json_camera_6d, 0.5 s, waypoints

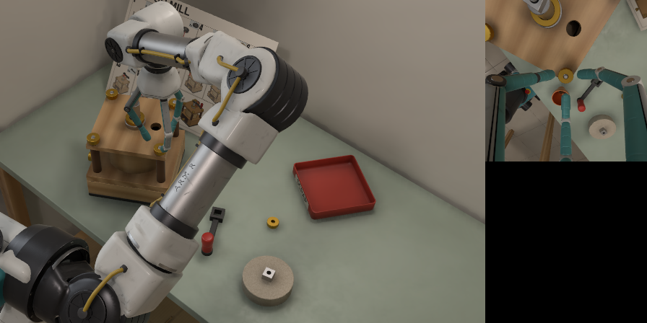R -175 -49 1467, -7 67 74, 99 16 -6, 40, tips 0 -26 199, 23 13 199, -23 13 199. Camera 1272, 7 -67 -74
{"arm": {"position": [-0.175, -0.049, 1.467], "rotation": [0.157, -0.722, 0.674, 0.985, 0.162, -0.056], "gripper": 0.040, "thumb": [0.000, -0.026, 0.199], "index": [0.023, 0.013, 0.199], "middle": [-0.023, 0.013, 0.199]}}

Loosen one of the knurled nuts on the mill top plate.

{"arm": {"position": [-0.177, -0.028, 1.490], "rotation": [0.520, -0.605, 0.603, 0.851, 0.426, -0.306], "gripper": 0.033, "thumb": [0.000, -0.021, 0.199], "index": [0.020, 0.011, 0.199], "middle": [-0.018, 0.011, 0.199]}}
